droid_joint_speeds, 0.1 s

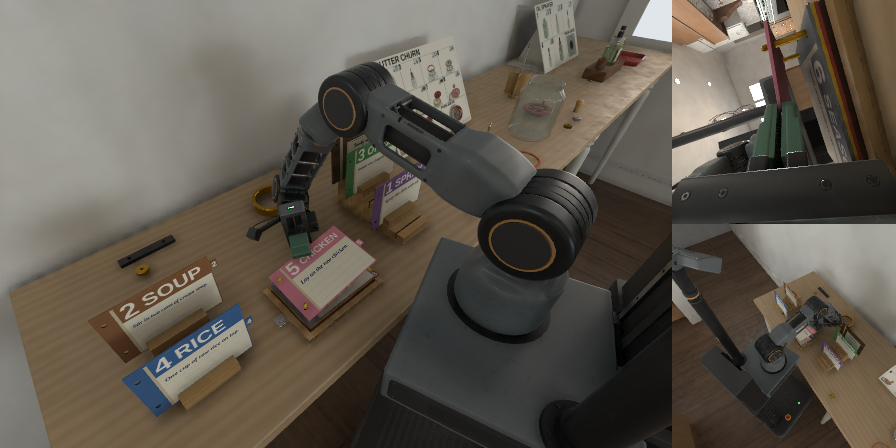R joints 14 68 82 36 106 -66, 427 18 920, -65 75 -15, 1 -19 -98, 2. Torso joints 575. Base. Camera 134 418 1445, 35 -65 -67, -89 -46 -1

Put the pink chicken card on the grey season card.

[-0.01, 0.23, -0.20, 0.00, 0.02, -0.28, 1.00, 0.000, 0.000, 0.000, 0.00]
